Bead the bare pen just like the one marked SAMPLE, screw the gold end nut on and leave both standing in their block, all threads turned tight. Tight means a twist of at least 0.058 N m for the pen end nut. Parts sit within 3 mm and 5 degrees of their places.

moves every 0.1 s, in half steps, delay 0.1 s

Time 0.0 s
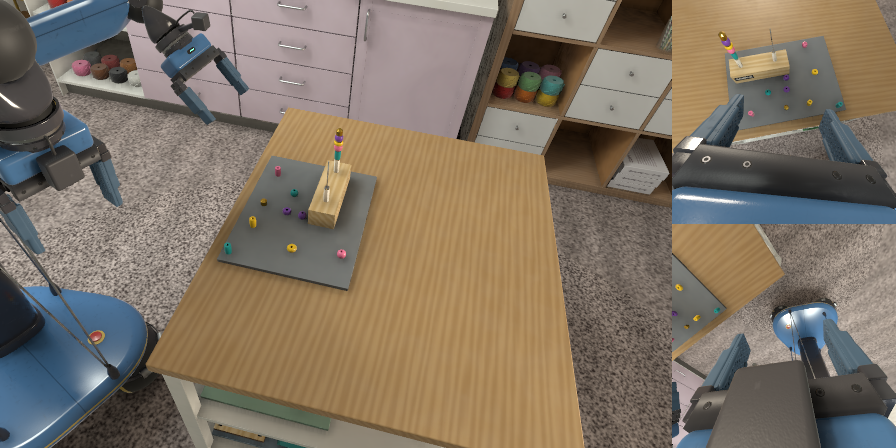C547 R425611348500600500440500420094e349577351 L454632449564573475449515416094e344602435

hold
B502499500
B506498500
B511496500
B516494500
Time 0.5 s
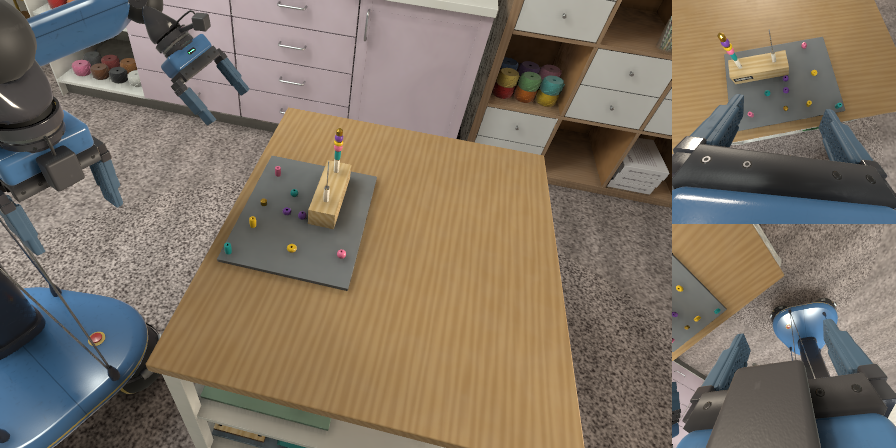C547 R426610347500600500440500420094e351577348 L455631448564573474449515416094e345602433

B521492500
B526490500
B530489500
B532488500
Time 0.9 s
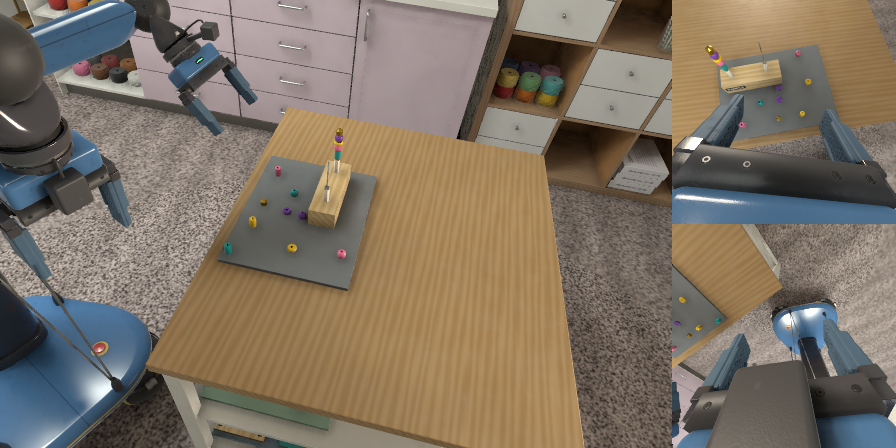C547 R432611338500600500440500420094e355577342 L461632439564573475449515416094e349602426

B534487500
B535486500
B536487500
B535487500
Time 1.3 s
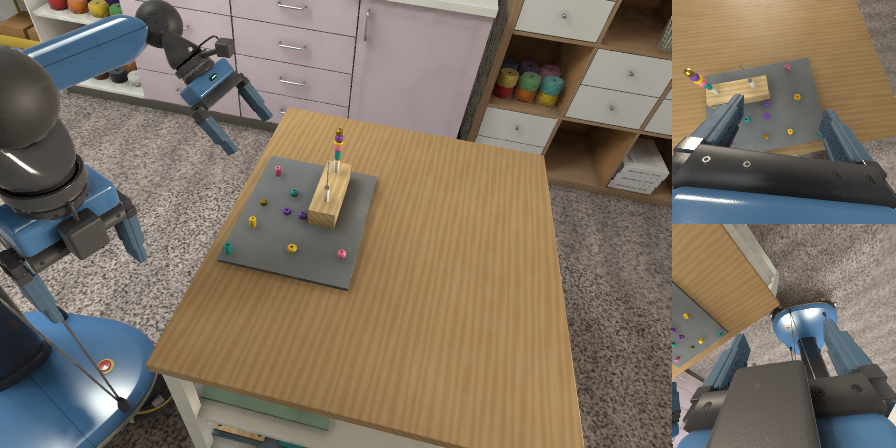C547 R440611324500600500440500420094e364577328 L469632425564573475449515416094e358602413

B534487500
B531488500
B528490500
B524491500
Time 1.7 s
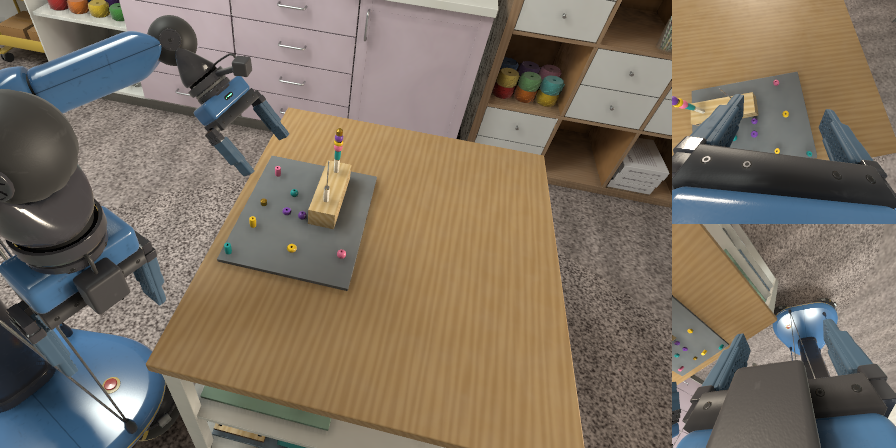C547 R450611309500600500440500420094e374577312 L479632410563573475449515416094e368602397

B519493500
B514495500
B509496500
hold
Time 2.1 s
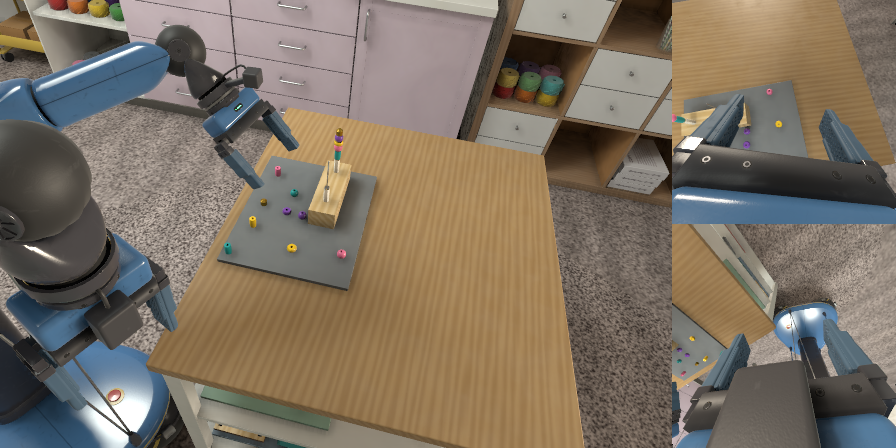C547 R453611303500600500440500420094e377577307 L482632405563573475449515416094e371602392

hold
hold
hold
hold
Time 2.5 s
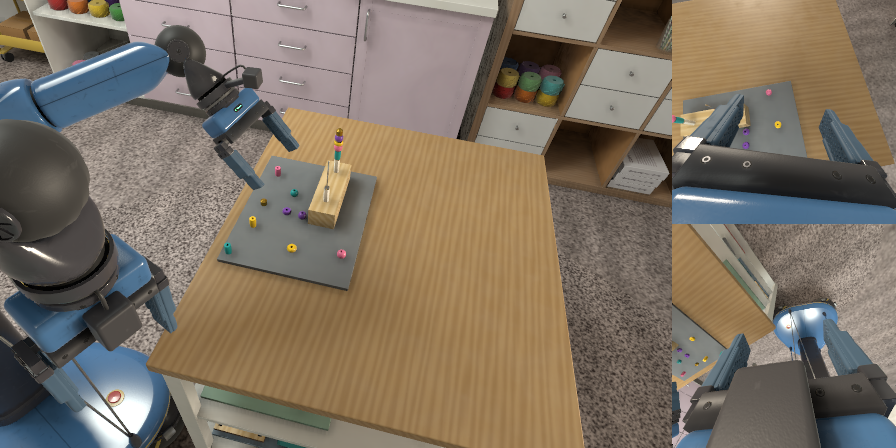C547 R453611304500600500440500420094e378577306 L482632405564573475449515416094e372602391

hold
hold
hold
hold
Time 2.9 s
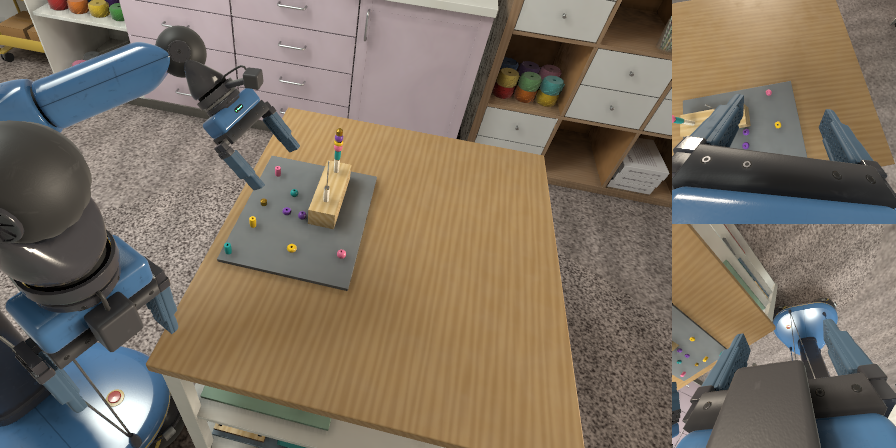C547 R453611303500600500440500420094e378577306 L482632404564573475449515416094e372602391

hold
L494510501498506500460
L486526497496512500460
L475546494492522501460
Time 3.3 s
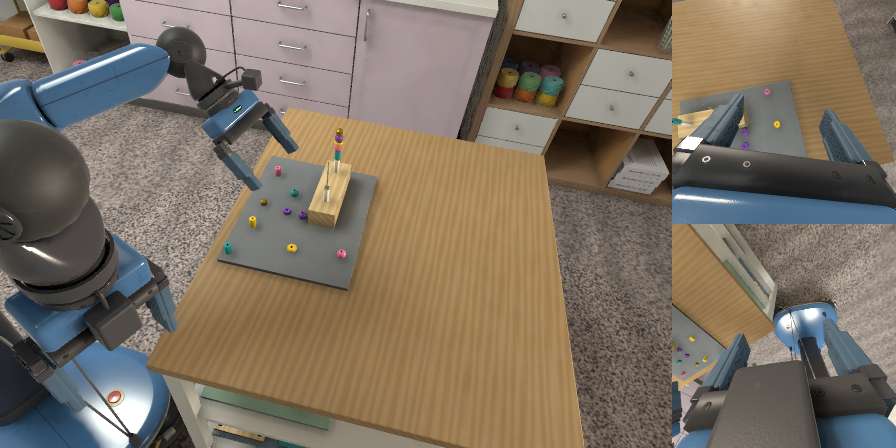C547 R453611303500600500440500420094e378577306 L481633405563573472446515417094e372602390

L467560493490528501500
L467558493490526503460
L467554495492522505460
L462566500494514505469
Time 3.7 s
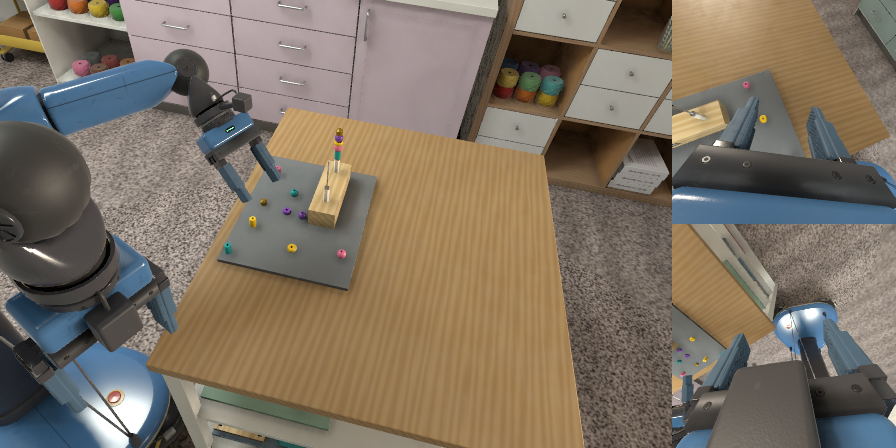C547 R453611303500600500440500420094e378577306 L475645403555571456431508428053e373602390

L454584504494508503500
L446592505496506502500
L444592507498504502500
L446586507498506502500
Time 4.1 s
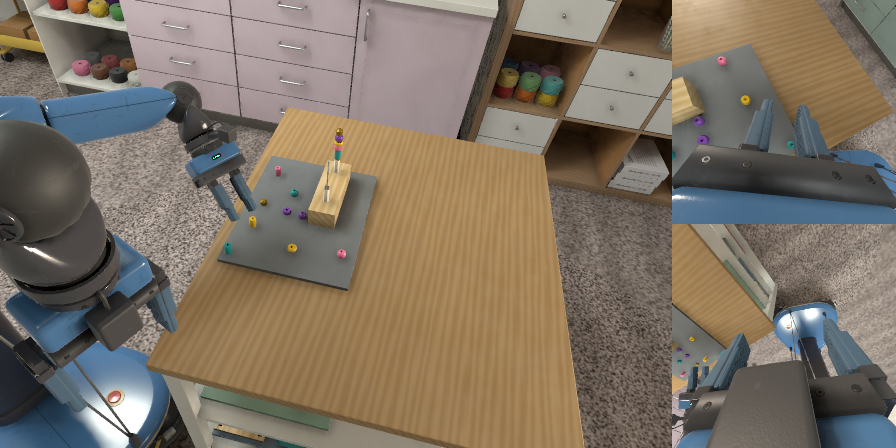C547 R453611303500600500440500420094e378577306 L463667404550570449426504433029e372602388

L454574506496508502500
L470548505496510504500
L482524502496510504500
L492508501
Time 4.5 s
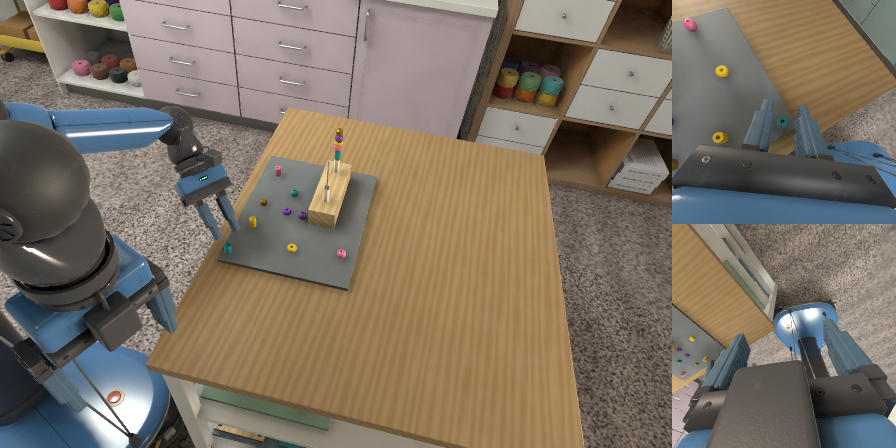C547 R453611303500600500440500420094e378577306 L456678405545569443421500438029e376603390

L498502500
hold
hold
hold
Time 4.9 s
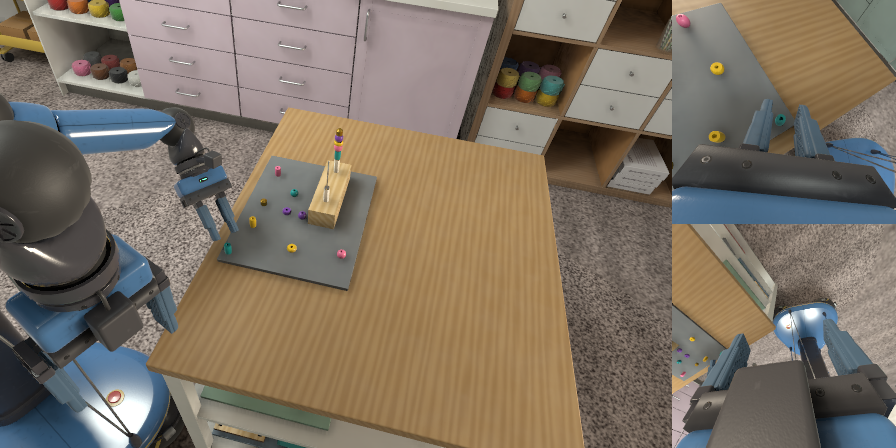C547 R453611303500600500440500420094e378577306 L455678405544569443421500438029e376603390

hold
L502512498
L503524494
L505530493
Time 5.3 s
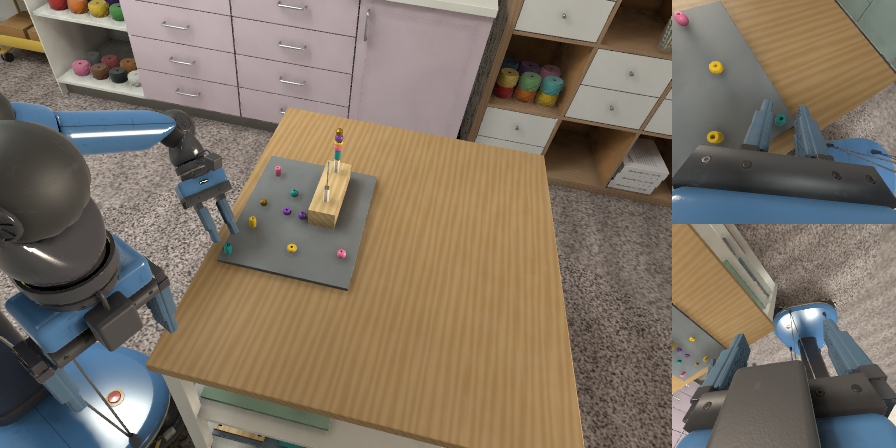C547 R453611303500600500440500420094e378577306 L456680404544569443421500438029e376603391

L504530496
L502526498
L500520498500500500481
L500514498
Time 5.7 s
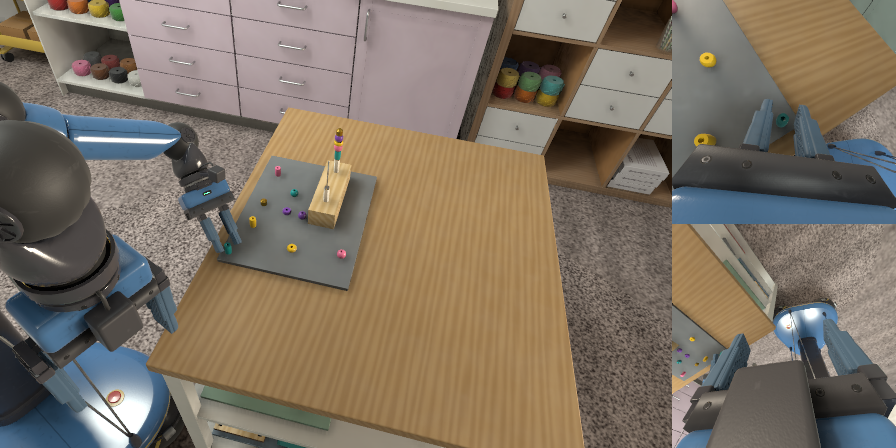C547 R453611303500600500440500420094e378577306 L456686403544569443421500438029e379603393

L502508500
hold
hold
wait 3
L500482502
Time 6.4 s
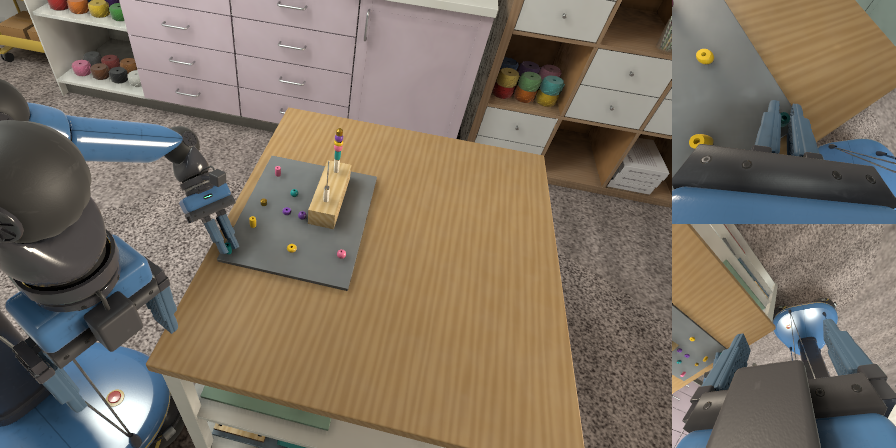C547 R453611303500600500440500420094e378577306 L457688403544569443421500438014e380603394

L505462506500498500500
L524442520502490500500
L543428534500480500500
L559426549500472500500
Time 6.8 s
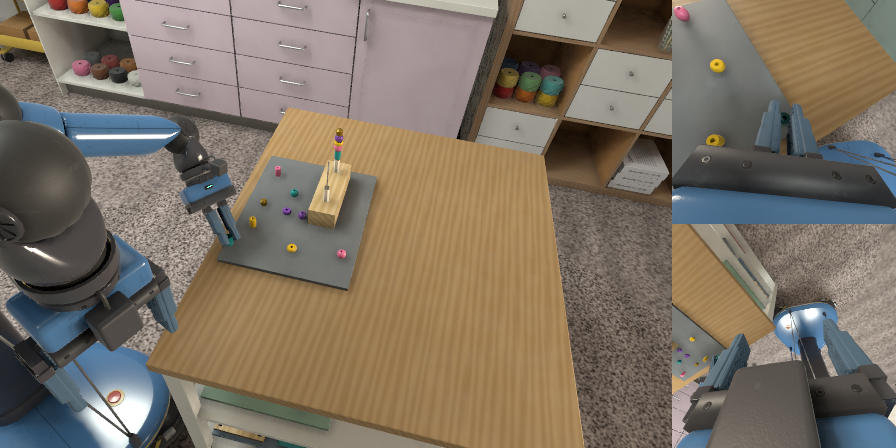C547 R453611303500600500440500420094e378577306 L459680405546570445423500436014e377603392

L570430558500466500500
L574436561500464498500
L574440563500464498500
L576440565500464500500
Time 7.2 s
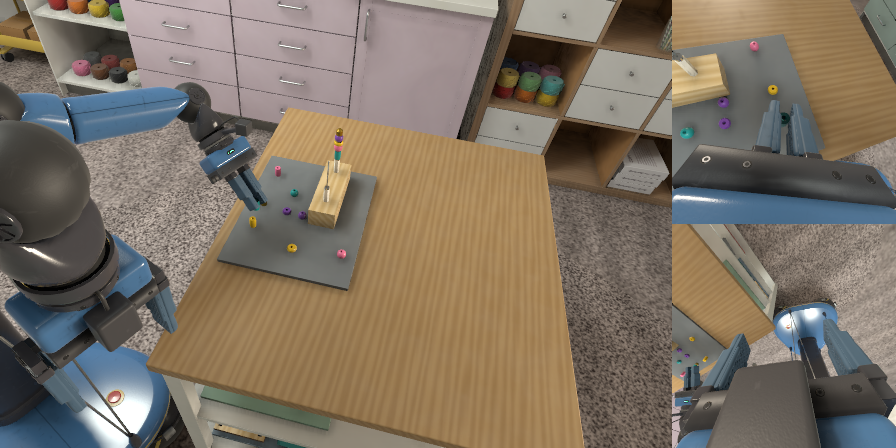C547 R453611303500600500440500420094e378577306 L473665417558570458441500419014e379603394

L574440563500464500500
L572442564500464498500
L568446558500466498500
L552458545500474500500
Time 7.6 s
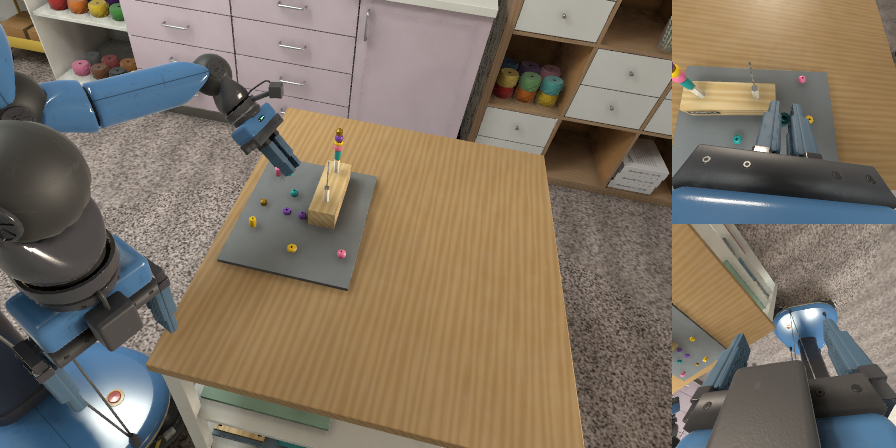C547 R453611303500600500440500420094e378577306 L490652432567569475465500406014e387602399

L533472529500482500500
L515486513
L502496504
hold
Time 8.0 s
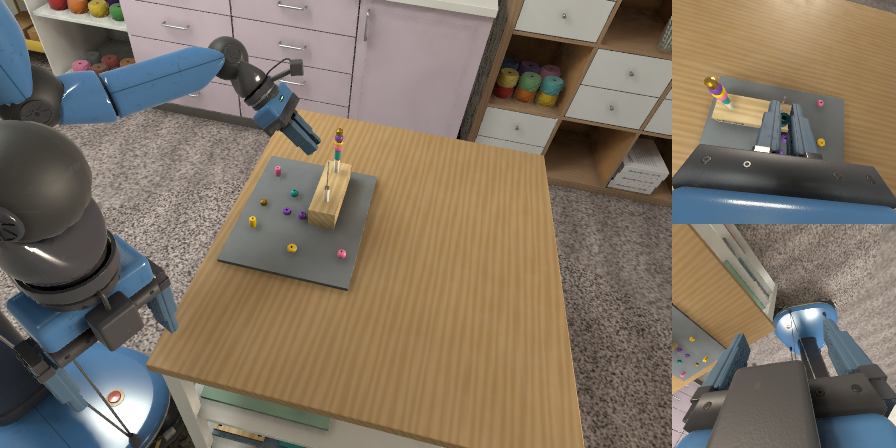C547 R453611303500600500440500420094e378577306 L498646438570569485479500402014e391602402

hold
hold
L512500497
L524500494
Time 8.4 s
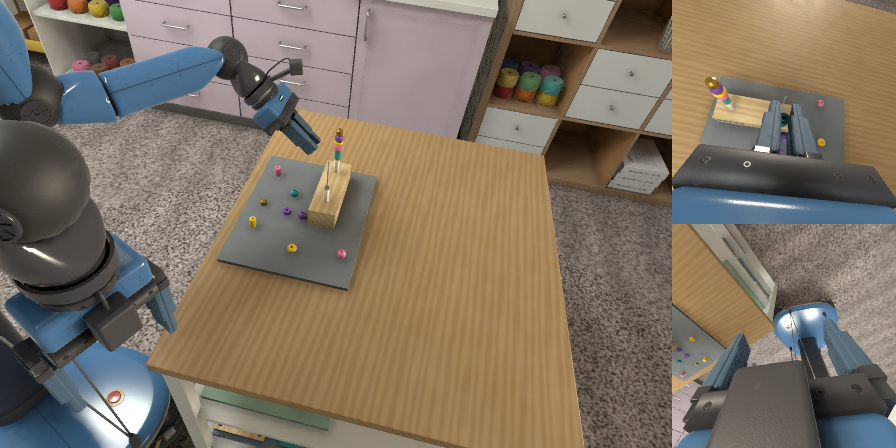C547 R453611303500600500440500420094e378577306 L498646439570569485479500402014e391602402

L531498491
L533500491
L529500491
L520502494
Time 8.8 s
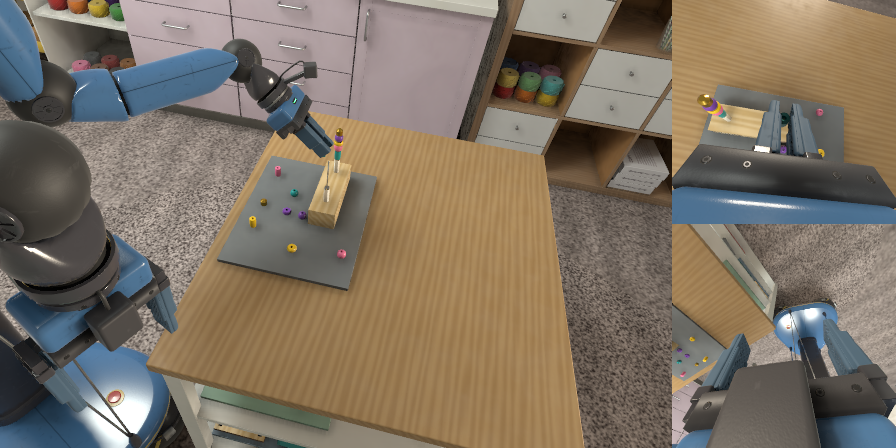C547 R453611303500600500440500420094e378577306 L505646437570569484479500402014e395601404

L512504497
L506506497
L502508498
L500510500
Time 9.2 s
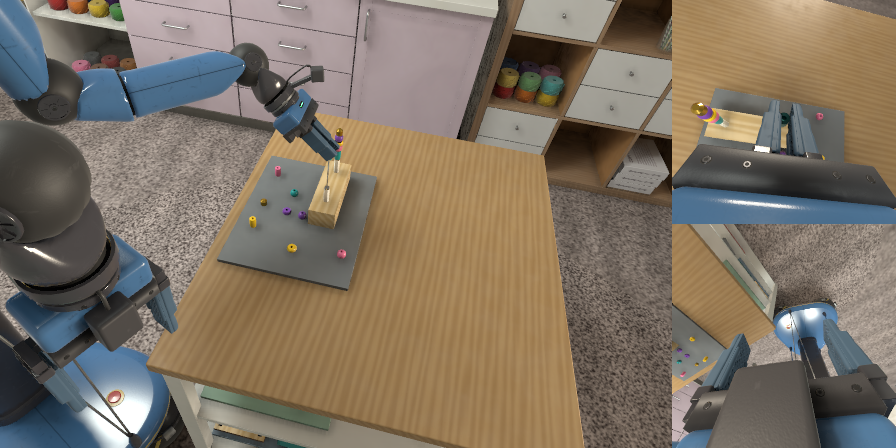C547 R453611303500600500440500420094e378577306 L508647436570569484479500402014e398600404

L498512500
L498514500
L498520500
L500526500
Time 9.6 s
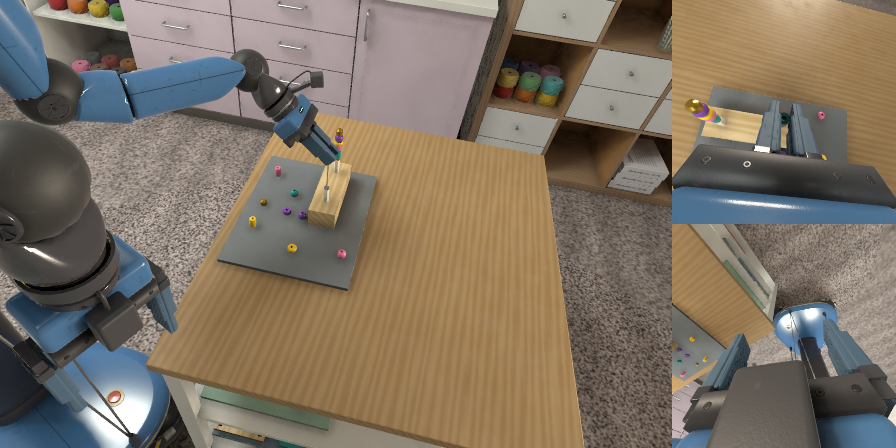C547 R453611303500600500440500420094e378577306 L508650436570569484479500402014e398600404

L500536500
L500544500
L500546502
L500544502
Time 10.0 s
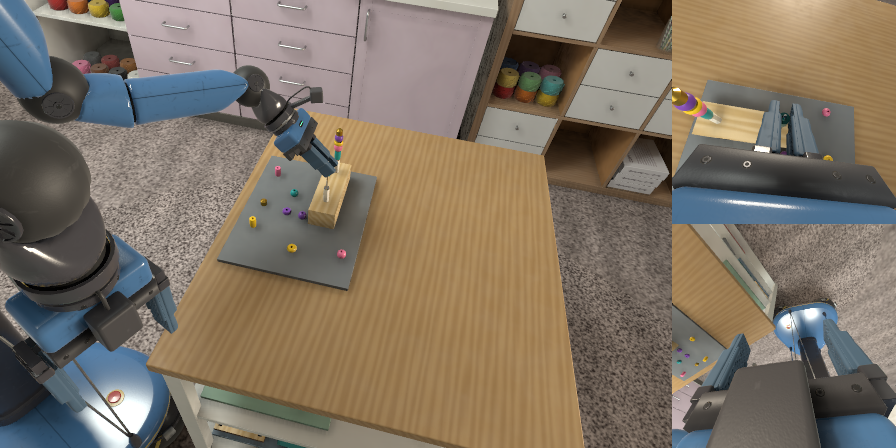C547 R453611303500600500440500420094e378577306 L508659436570569484478500402014e399600405

L498538500
L498528498500498500521
L498514500
L500506500
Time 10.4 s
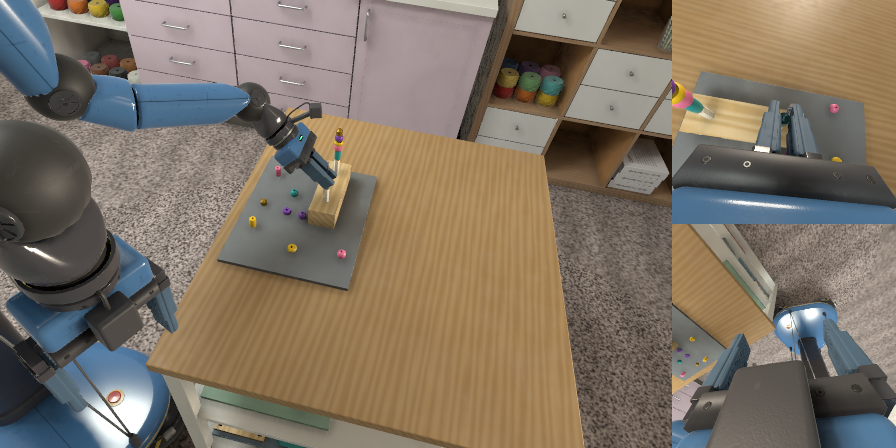C547 R453611303500600500440500420094e378577306 L508666436571569485479500402014e401599406

hold
hold
hold
hold
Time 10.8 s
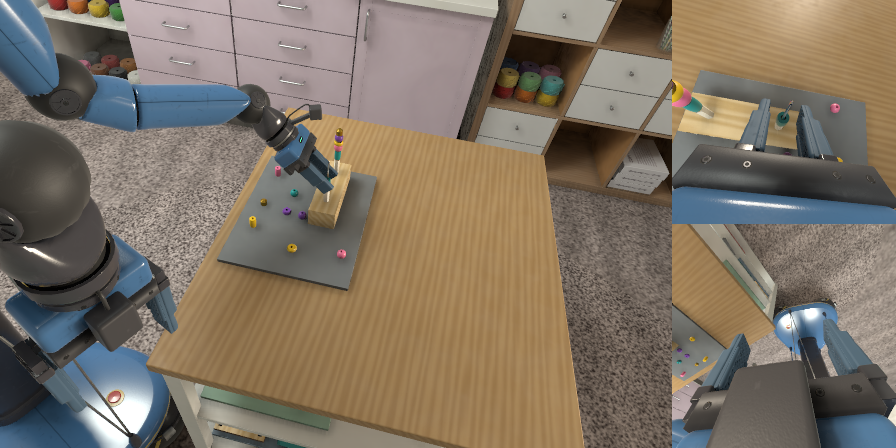C547 R453611303500600500440500420094e378577306 L508667436571569485479500402035e401599406

hold
hold
L486496503
L468492505
L450488501
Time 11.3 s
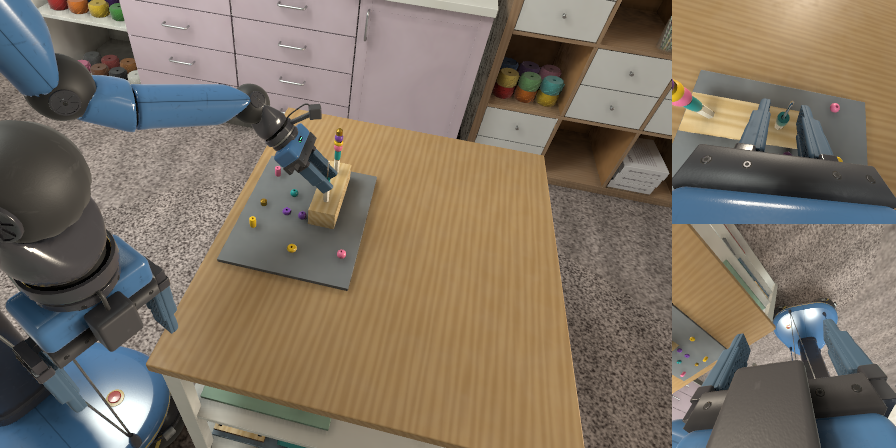C547 R453611303500600500440500420094e378577306 L506666436571569485479500402035e398600405

L441484489500502498500
L458486464499500494500
L488492437499500494500
L518500418499500494500
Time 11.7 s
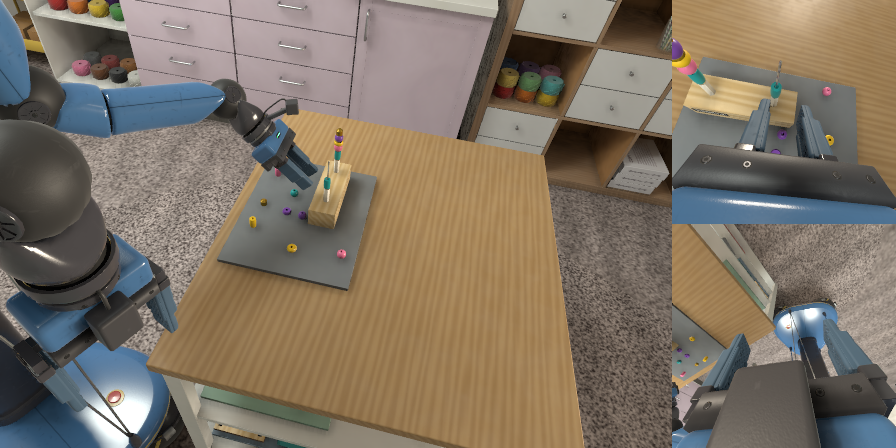C547 R453611304500600500440500420094e378577306 L496664433572568485479500402035e389602400

L538506412497500494500
L548520417497500494500
L553532427499500494500
L553548445499500494500
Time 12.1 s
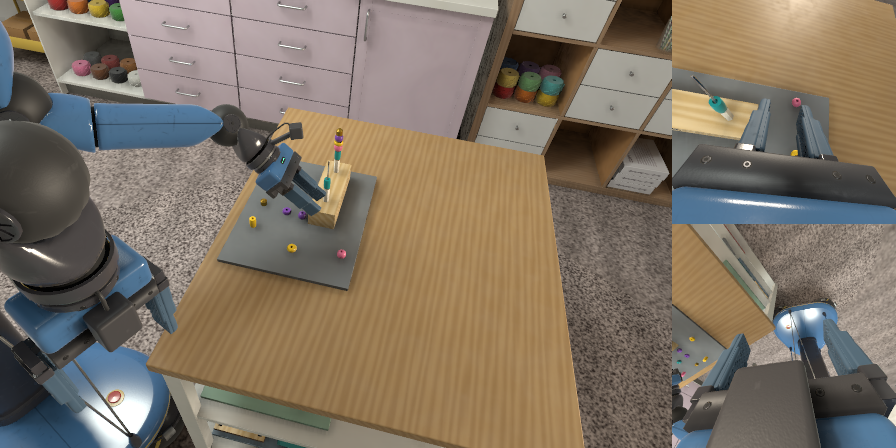C547 R453611303500600500440500420094e378577306 L503665415575565484479500402035e388602397

L551558463497500494500
L539548482
L524532494
L510516499
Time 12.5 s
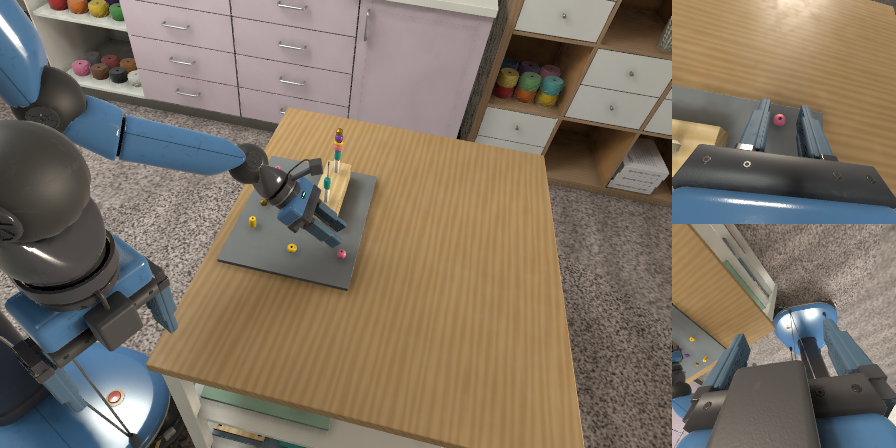C547 R453611303500600500440500420094e378577306 L514676406577562484479500402035e401600399

hold
hold
R498498500
L500502500
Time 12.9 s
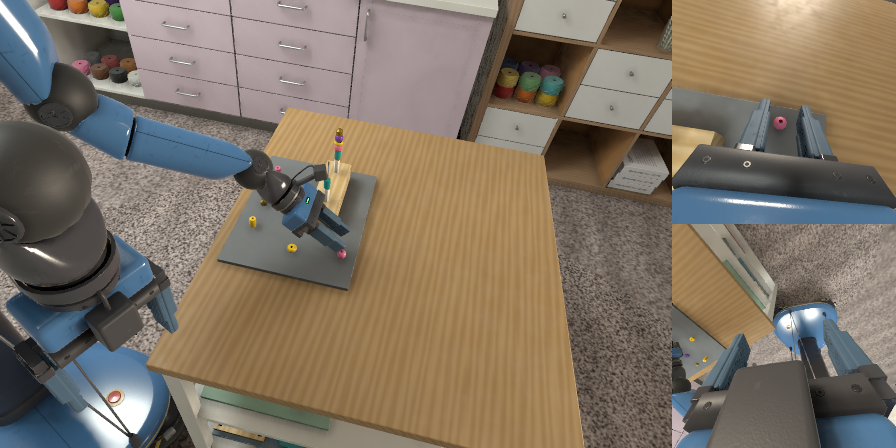C547 R453611303500600500440500420094e378577306 L515678406577562484479500402035e404599400

L504512500
L508524497
L508530497
L506530497
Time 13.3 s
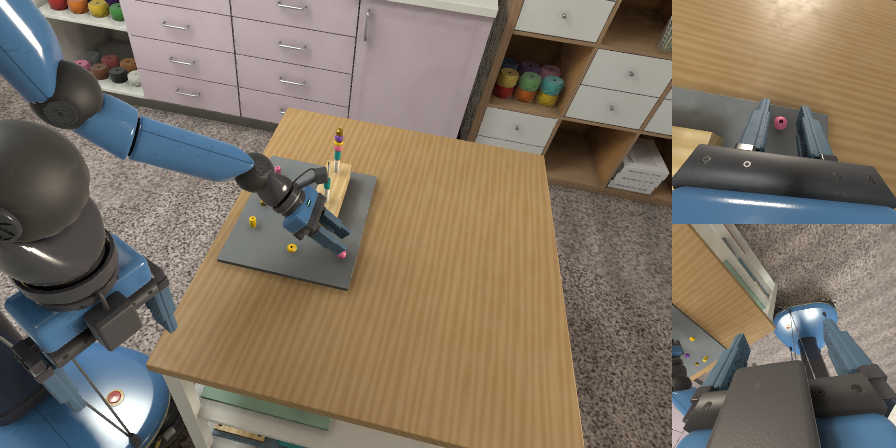C547 R453611303500600500440500420094e378577306 L516681405577562484479500402035e407598400

L504526500
L500520500500500500480
L500514502
L500508502
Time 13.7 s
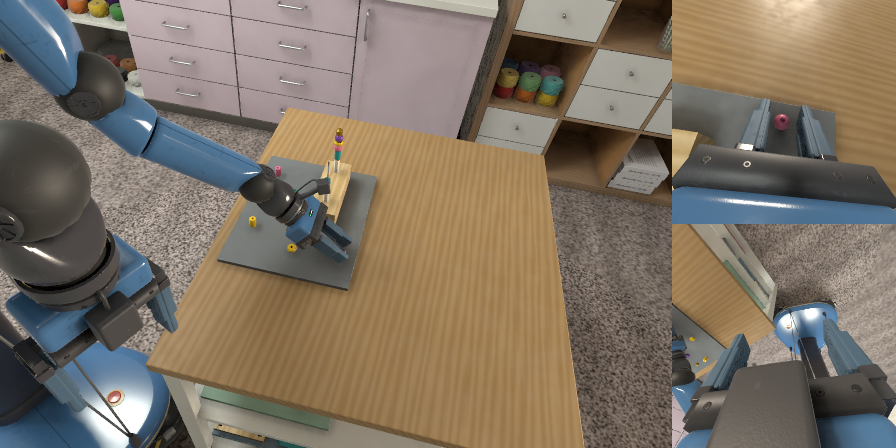C547 R453611303500600500440500420094e378577306 L517687405577562483479500402035e415595402

hold
hold
hold
hold
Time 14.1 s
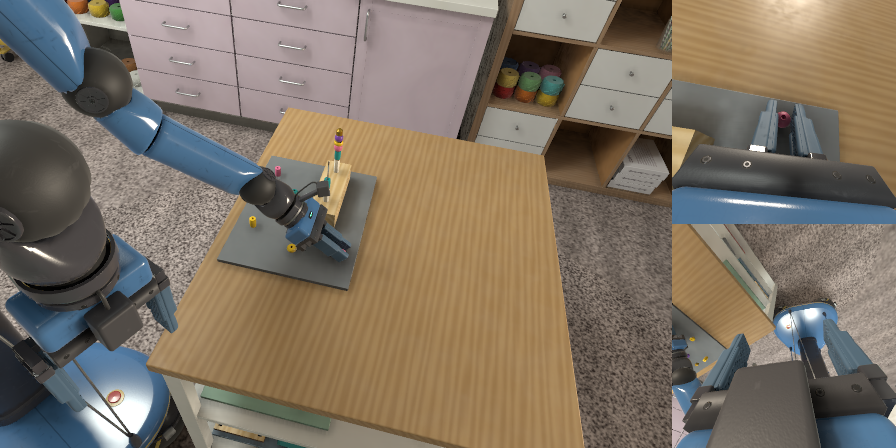C547 R453611303500600500440500420094e378577306 L517688405577562484479500402019e417594402

hold
hold
L492486501
L484468503
L475450510
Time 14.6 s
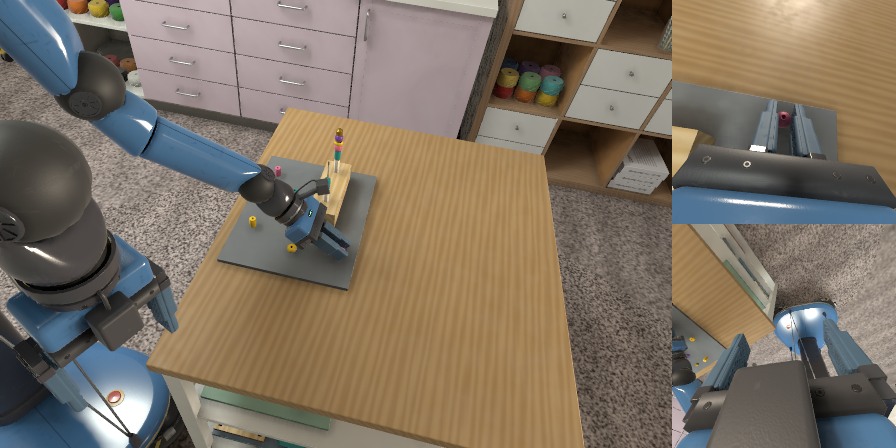C547 R453611303500600500440500420094e378577306 L516686405577562483479500402019e415595402

L470434519
L465426531
L464420546
L467418557
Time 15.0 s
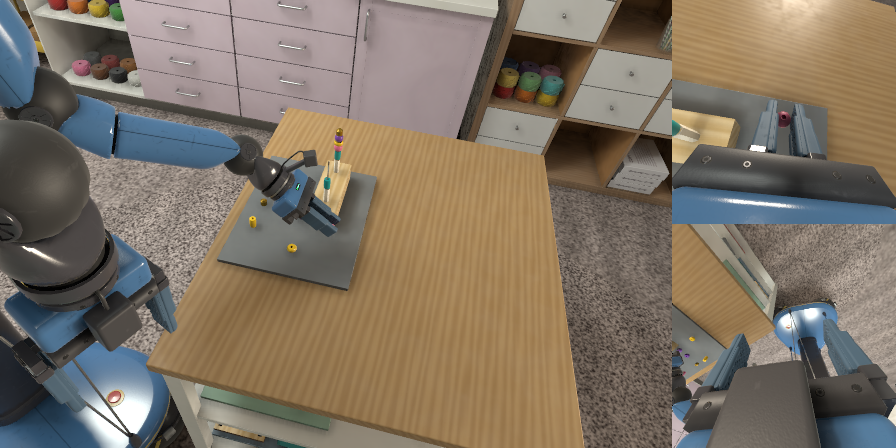C547 R453611303500600500440500420094e378577306 L508669412577562484479500402019e393602398

L472420565
L474424569
L475426573
L474434571
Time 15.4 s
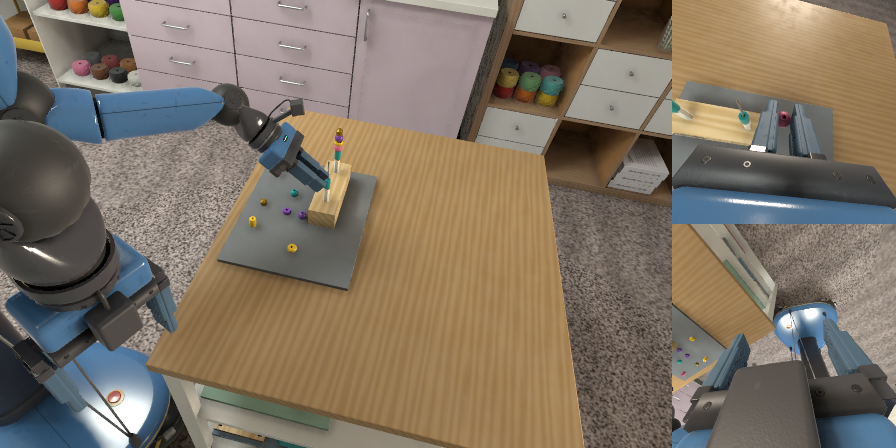C547 R453611303500600500440500420094e378577306 L502654425577562484480500402019e388602398

L476444565
L483466550
L493494529
L497508512
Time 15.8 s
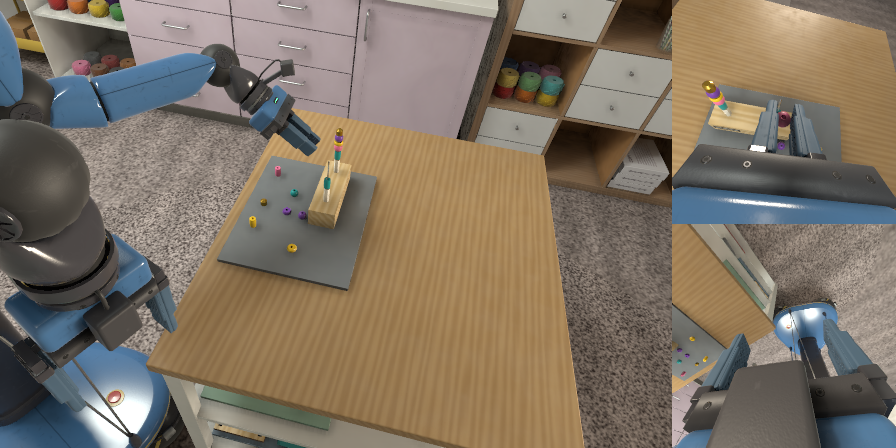C547 R453611303500600500440500420094e378577306 L498645438577562484480500402019e388602400

hold
hold
hold
hold
hold
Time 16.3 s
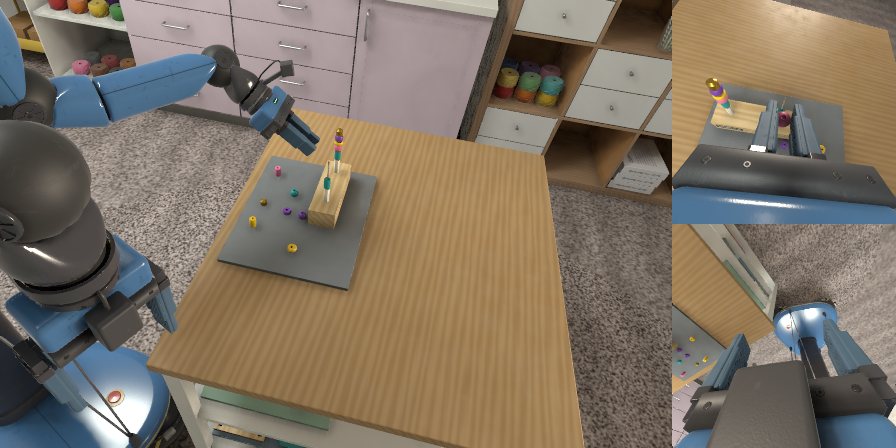C547 R453611303500600500440500420094e378577306 L497646439577562484479500402019e389602400

L512500497
L523500492
L531500491
L535500491
L531500493
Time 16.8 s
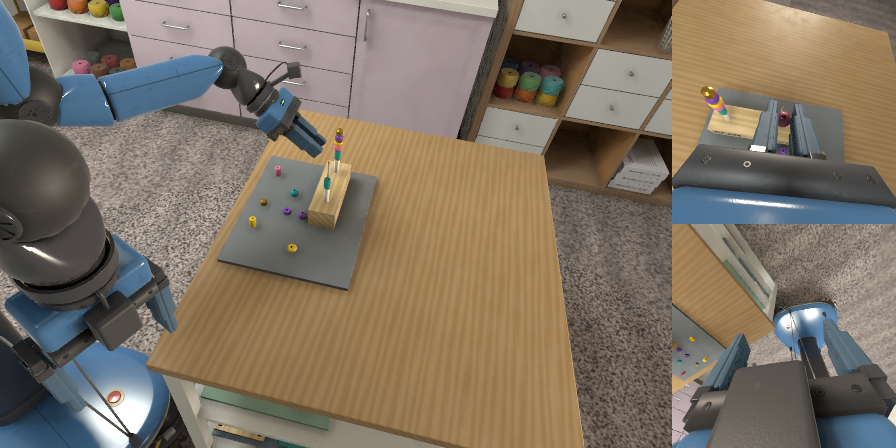C547 R453611303500600500440500420094e378577306 L503646437577562484479500402019e393601402

L522502494
L512504495
L504506500
L502508500
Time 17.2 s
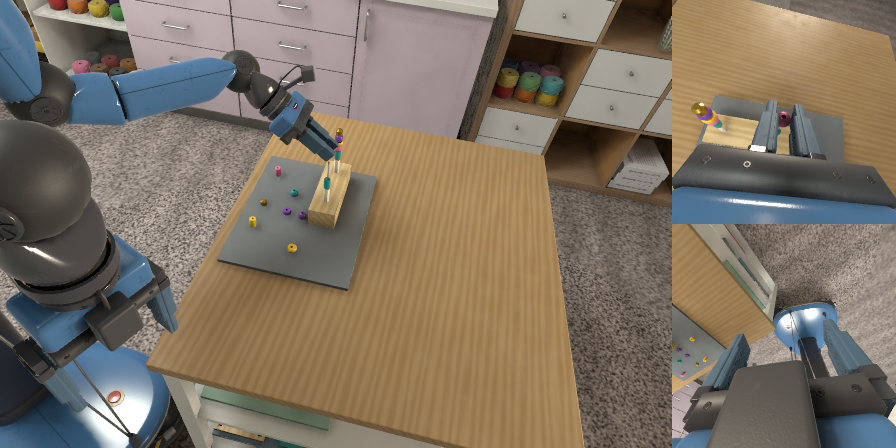C547 R453611303500600500440500420094e378577306 L507647436577562484479500402019e395601403

L500510500
L500512500
L500514500
L498518500
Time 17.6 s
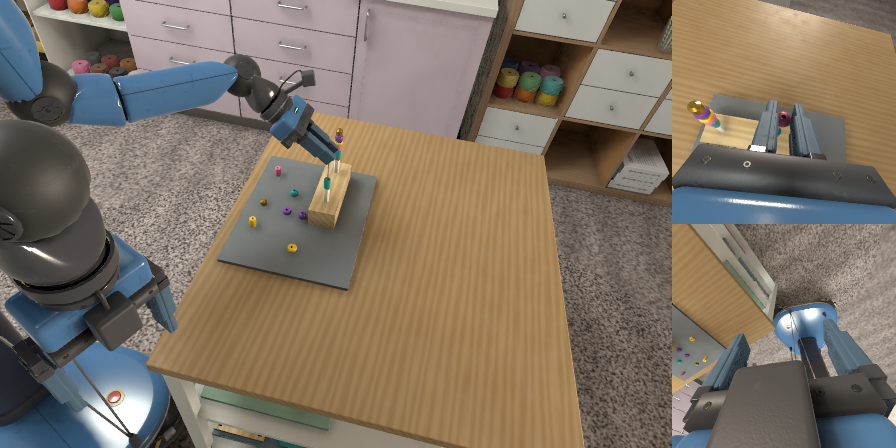C547 R453611303500600500440500420094e378577306 L508649436577562484479500402019e395601404

L498524500
L498534500
L500542500
L500536500
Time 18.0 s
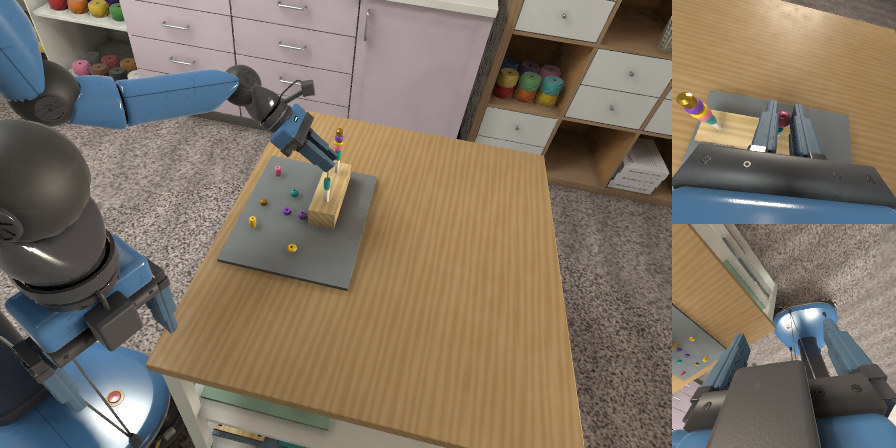C547 R453611303500600500440500420094e378577306 L507655436577562484479500402019e396601404

L500526500500500500515
L498516500
L498506500
hold
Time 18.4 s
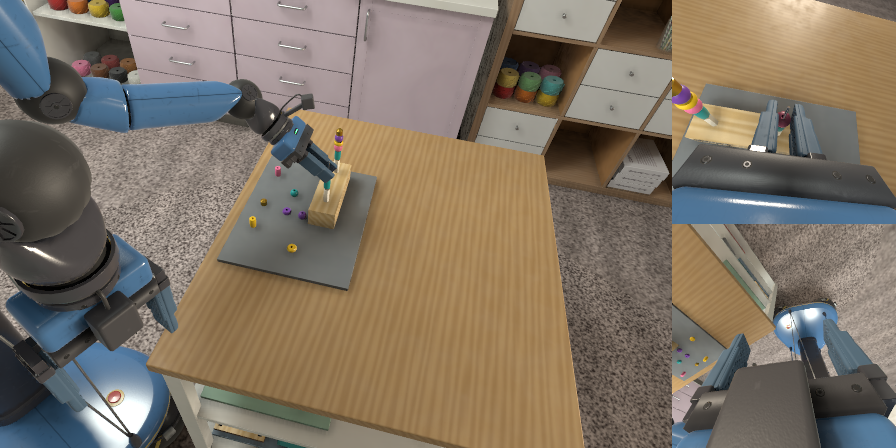C547 R453611303500600500440500420094e378577306 L507661436577562483479500402019e398600405

hold
hold
L500500500
hold
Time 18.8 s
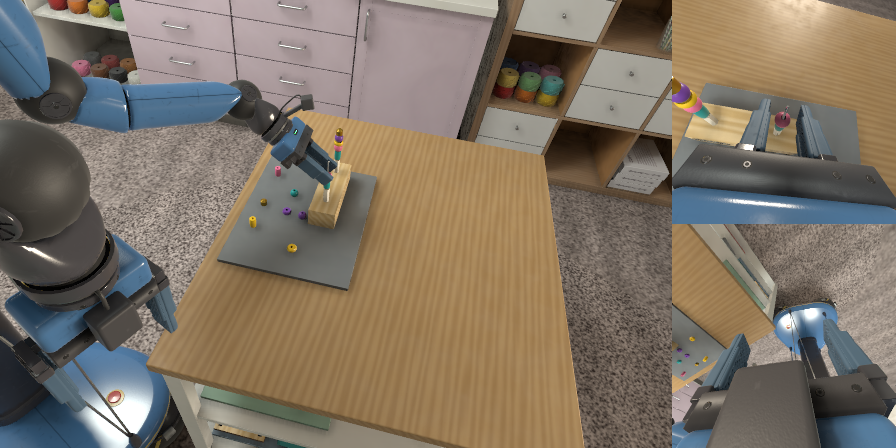C547 R453611303500600500440500420094e378577306 L507661436577562483479500402034e398600405

hold
hold
L486496501
L472492501
L455494486500502500500
